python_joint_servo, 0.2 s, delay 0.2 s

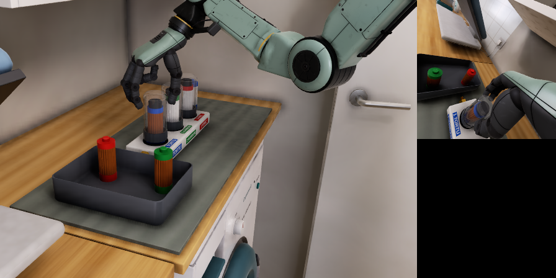R joints 6 28 83 34 -95 -61, 669 58 155, -1 0 -100, 46 89 0, 62, tips 20 16 148, 31 97 150, 8 96 150, -13 48 75. Torso joints 825. Camera -35 692 474, 59 -70 -41, -75 -66 4
arm.servo_j([0.109, 0.484, 1.453, 0.599, -1.662, -1.064])
arm.gripper.move(0.062)
arm.move_thumb(0.020, 0.016, 0.148)
arm.move_index(0.031, 0.097, 0.150)
arm.move_middle(0.008, 0.096, 0.150)
arm.move_ring(-0.013, 0.048, 0.075)
torso.move(0.825)

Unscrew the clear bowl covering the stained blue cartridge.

arm.servo_j([0.031, 0.325, 1.706, 0.294, -1.454, -0.450])
arm.move_thumb(0.020, 0.016, 0.149)
arm.move_index(0.031, 0.098, 0.150)
arm.move_middle(0.008, 0.097, 0.150)
arm.move_ring(-0.013, 0.048, 0.079)
